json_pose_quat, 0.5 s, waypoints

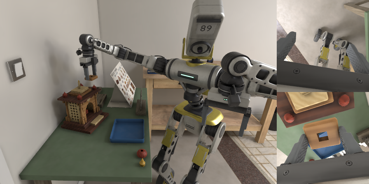R 411 -460 319, -1 1 -100, -91 -41 1, 61. L 370 290 307, 0 0 -100, 22 -97 0, 102. Base. Camera 903 444 633, -64 -66 -39, -71 70 0
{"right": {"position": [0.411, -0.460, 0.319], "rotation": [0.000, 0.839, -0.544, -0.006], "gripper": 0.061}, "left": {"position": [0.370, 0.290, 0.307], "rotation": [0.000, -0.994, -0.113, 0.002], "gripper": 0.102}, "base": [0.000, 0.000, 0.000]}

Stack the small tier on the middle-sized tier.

{"right": {"position": [0.462, -0.522, 0.318], "rotation": [0.001, 0.856, -0.516, 0.000], "gripper": 0.051}, "left": {"position": [0.371, 0.290, 0.307]}}
